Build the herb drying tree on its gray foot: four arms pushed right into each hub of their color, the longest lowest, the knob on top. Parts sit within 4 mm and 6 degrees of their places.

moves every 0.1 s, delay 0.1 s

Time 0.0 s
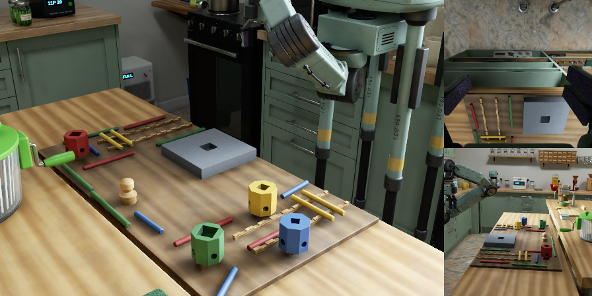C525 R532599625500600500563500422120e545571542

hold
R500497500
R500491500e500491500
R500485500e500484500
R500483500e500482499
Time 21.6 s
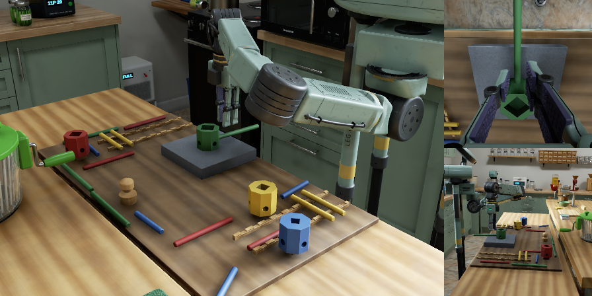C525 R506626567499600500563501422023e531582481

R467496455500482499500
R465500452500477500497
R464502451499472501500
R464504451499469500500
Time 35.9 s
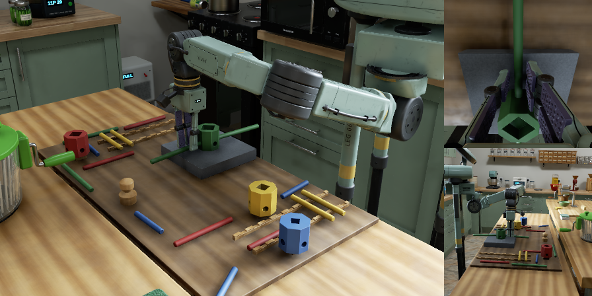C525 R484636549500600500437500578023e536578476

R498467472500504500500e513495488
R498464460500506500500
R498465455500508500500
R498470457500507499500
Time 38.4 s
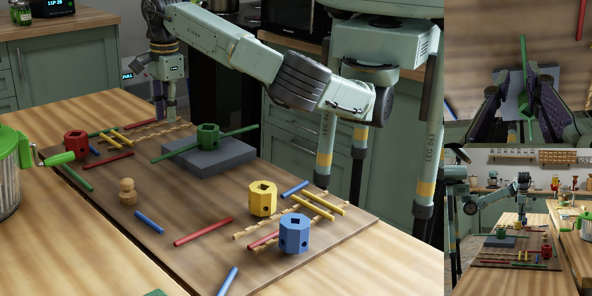C525 R472613537500600500446500584023e541576482

B484463509
B483461509
B483460510
B482458510
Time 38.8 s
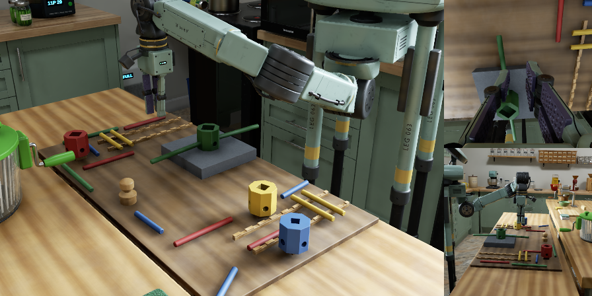C525 R464613548500600500444500583023e535576494

B481457510
B480455510
B481455511
B481454511
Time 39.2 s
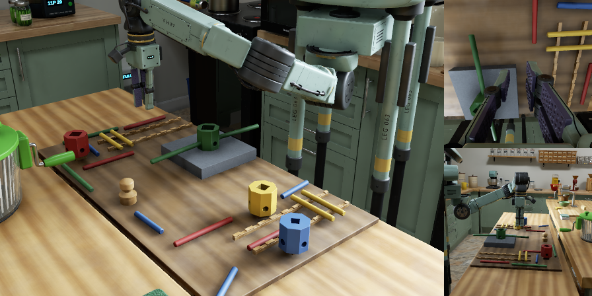C525 R455613560500600500441500581023e528576508

B480452511
B479452511
B479452511
B479452511
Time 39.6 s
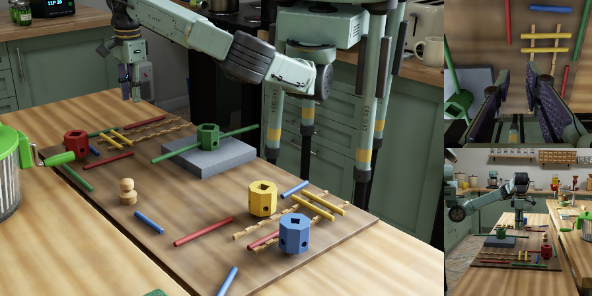C525 R445613573500600500439500579023e519576523

B480453511
B480453511
B480453511
B480454511
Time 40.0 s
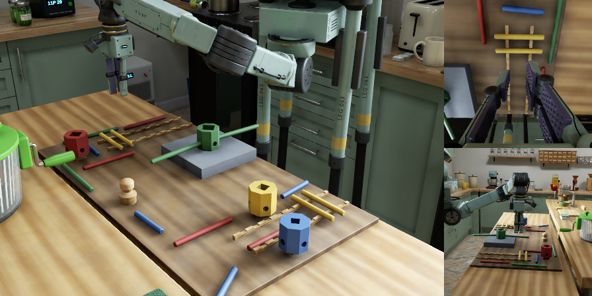C525 R434613585500600500436500577023e510576538

B480455511
B481457510
B482458510
B483460509
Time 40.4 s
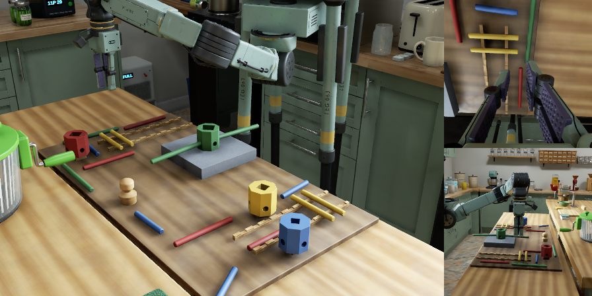C525 R424613597500600500434500575023e501576552

B483461509
B484463509
B485465508
B486467508
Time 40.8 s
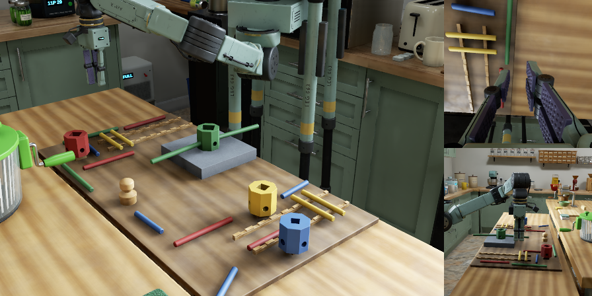C525 R415613607500600500432500573023e493576564

B487470507
B488472507
B489474506
B490477505
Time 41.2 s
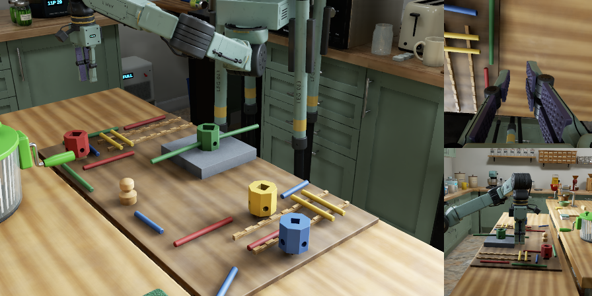C525 R407613615500600500430500572023e484576575

B491480504
B492483504
B493485504
B495488503
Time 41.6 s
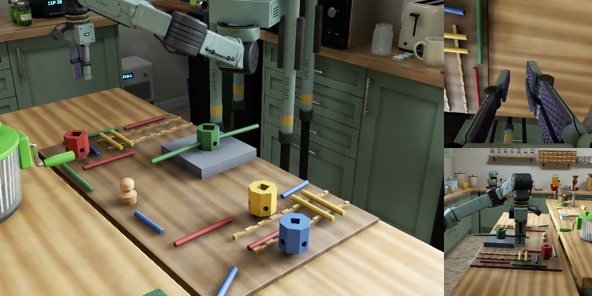C525 R403613619500600500429500571023e481576580

B496491502
B498495501
B499498501
hold
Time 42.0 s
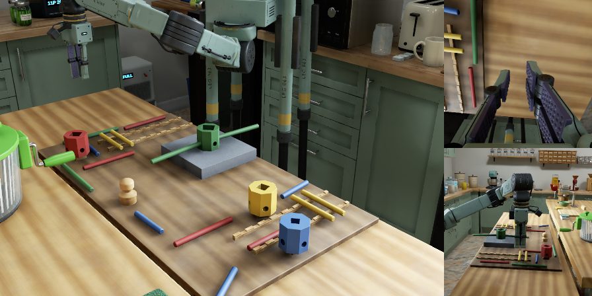C525 R401613621500600500429500570023e479576582

hold
hold
R502506492500501500500
R505514482500502500505
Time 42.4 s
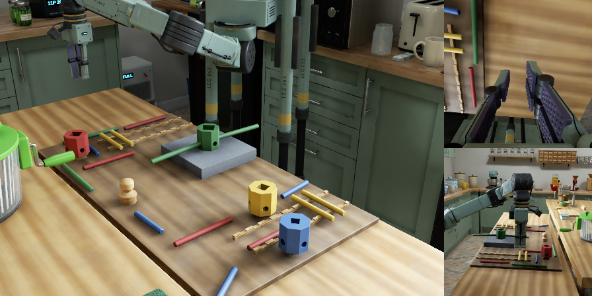C525 R401613620500600500429500571023e479576582

R509524469500503500500
R511531461500505500505
R513536456500507500500
R512537456500507500500
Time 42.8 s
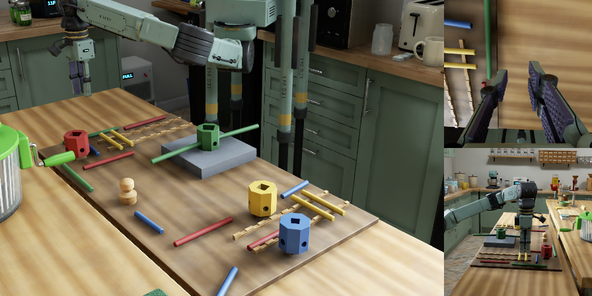C525 R405624607500600500433500574030e486582577

R511535462500506500500
R509530471500504500500
R505523483
R502515493
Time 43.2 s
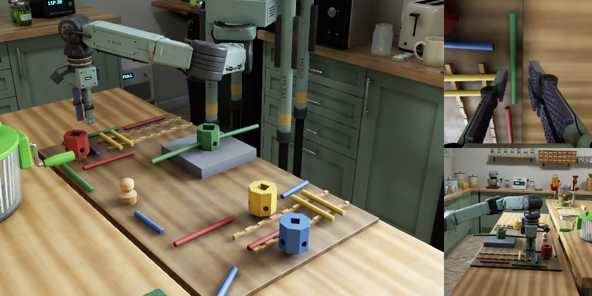C525 R409637592500600500439500579030e495591572

R500508499
hold
R500500500
hold
R500500500
R500506499
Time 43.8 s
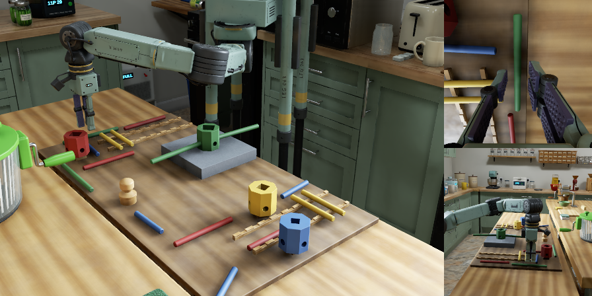C525 R409640591500600500439500579030e496593571

R501512499
R502516499
R501515500500500500492
R500511500
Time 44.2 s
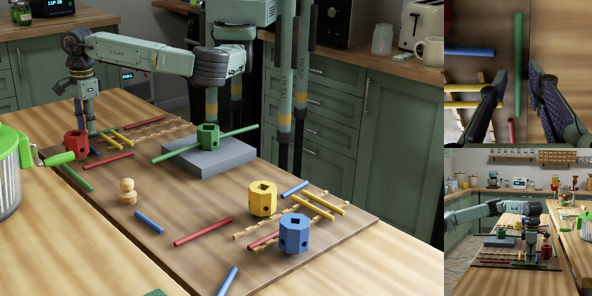C525 R409645591500600500439500579030e497595571

R500506500
R500502500
hold
R500500500500500500485
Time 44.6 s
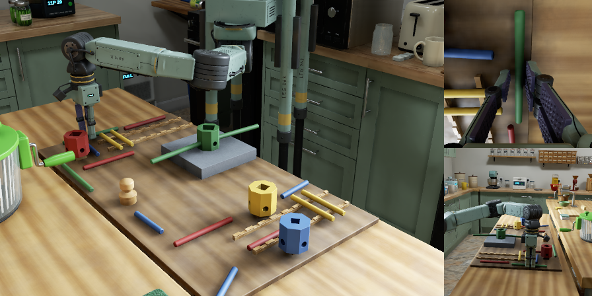C525 R409648591500600500439500579022e497597570

hold
hold
hold
hold
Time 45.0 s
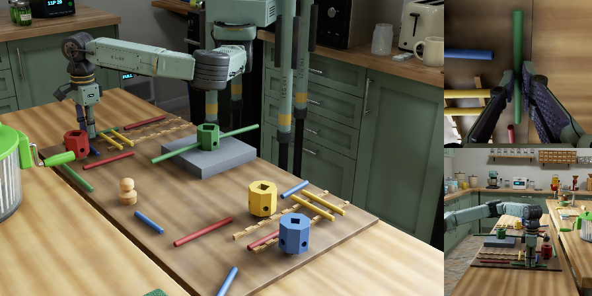C525 R409648591500600500439500579011e497597570

hold
hold
hold
R500490500
R502481500500501500500e500494501
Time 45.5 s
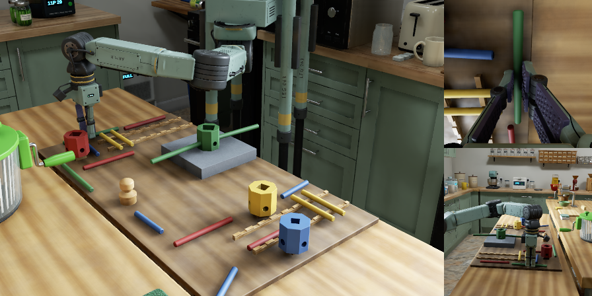C525 R409648591500600500439500579011e497597570

R513477499500507500500
R527481497500514500500
R542485496500524500500e543485498
R552488495500533499500e552488499
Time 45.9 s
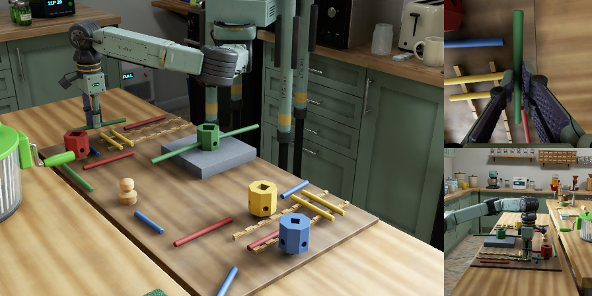C525 R417639590499600500451500587011e502594570

R555492495500539499500e557489502
R554495495501542499500e555496504
R554497495501544499500e554499507
R552498495501544499500e553498511
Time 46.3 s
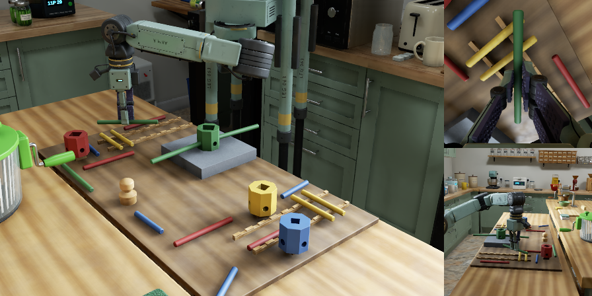C525 R440636588499600500506500600011e525589571

R553498494500543499500e554499515
R555498494500542499500e557500519
R551500495500534499500e551502521
R545502496500527499500e545498523
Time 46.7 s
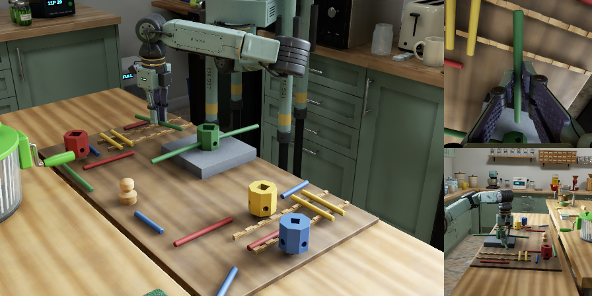C525 R462635585500600500561501579011e548590576

R533504497501517499500e534499519
R522505498501510499500
R510505499500504500500
hold
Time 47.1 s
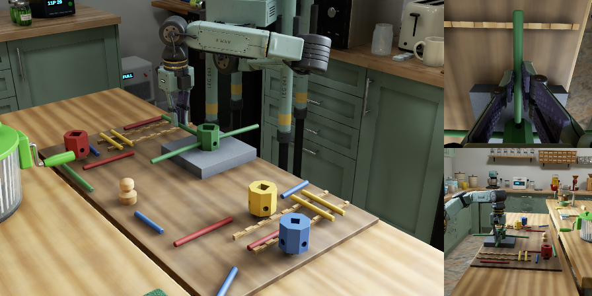C525 R474637584500600500577500563011e563590584

R500500500500500500500
R500500500
hold
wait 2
R501500498
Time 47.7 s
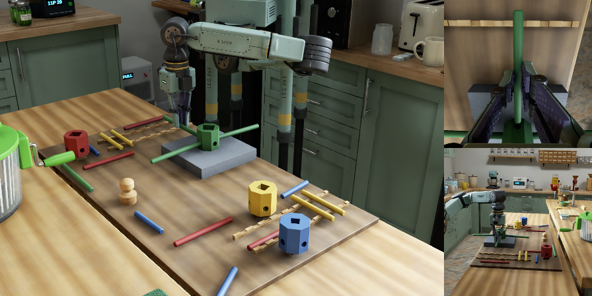C525 R475637584500600500578500563011e564591585

R502500496499500499500
R503500495
R503500496
R504500496
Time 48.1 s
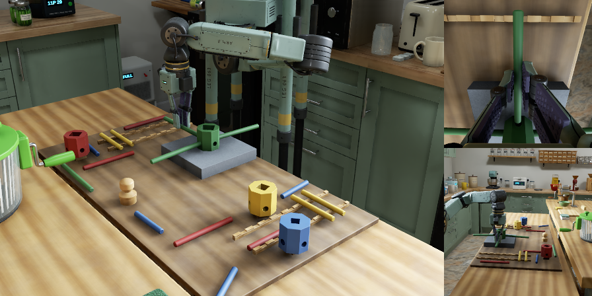C525 R476637583501600499578500563011e564591585

R504500496
R504500496
R504500496
R503500496e503496503
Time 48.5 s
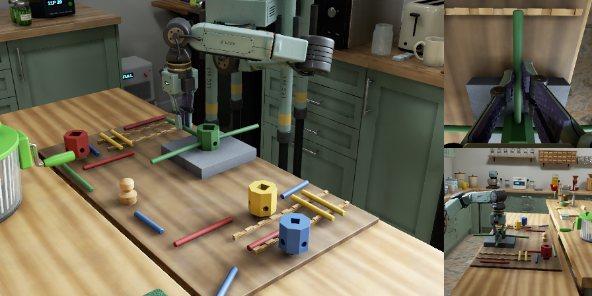C525 R477637581501600499578500563011e565591586

R503500496e504491505
R503500496e504487507
R503500496e504488507
R504500496
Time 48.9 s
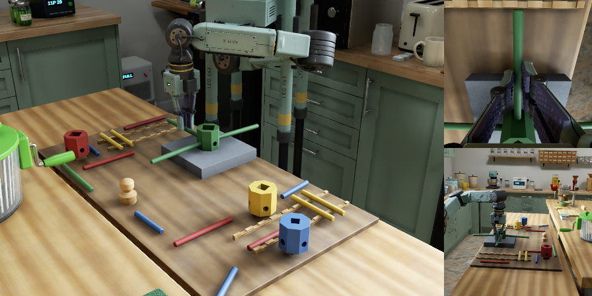C525 R479637579501600499578500563011e567587588

R504500496
R503500496
R503500496
hold
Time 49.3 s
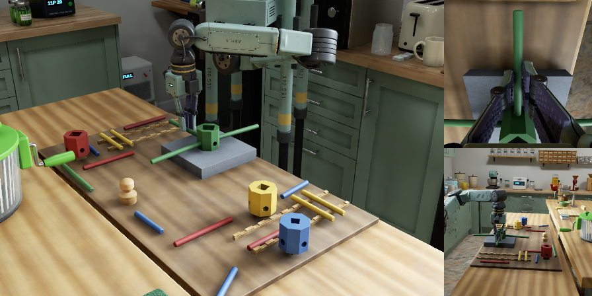C525 R480637578501600499578500563011e568587589

R501500499
hold
hold
R500500500500500500512
hold
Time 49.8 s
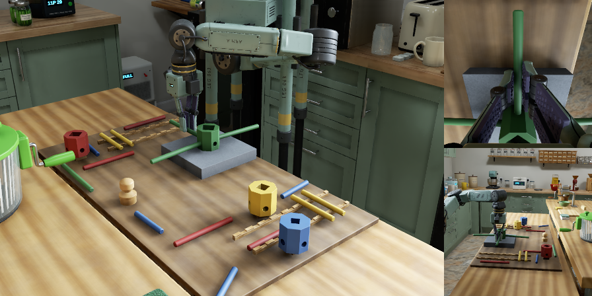C525 R480637577501600499578500563011e569588589

hold
hold
hold
hold
hold
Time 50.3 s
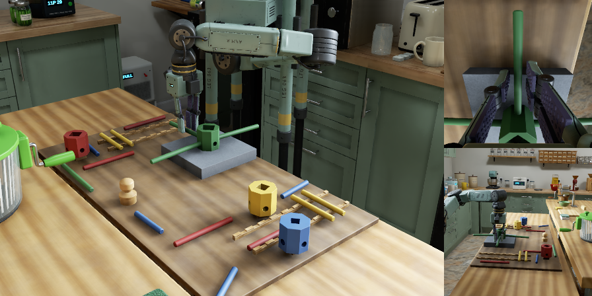C525 R480637577501600499578500563023e569588589

hold
R500491499
R497483497
R487484489
R475491480500500500503
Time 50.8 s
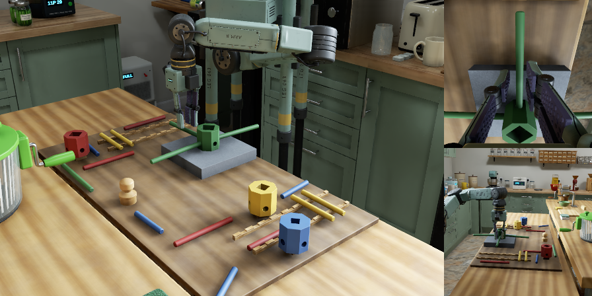C525 R478632576501600499578500563023e566585588

R463497470
R457500465500501500504
R453502462
R452504460
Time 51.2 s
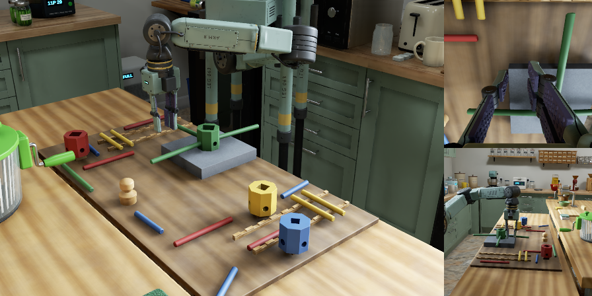C525 R461631562501600500578499562028e548584578

R452504460
R452504461
R452505461499500501500
R453506461
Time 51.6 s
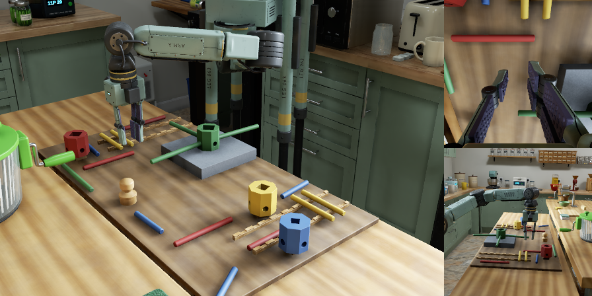C525 R444633548501600501578499562028e532585573

R452507461
R454508463499500501500
R461509468
R470510475
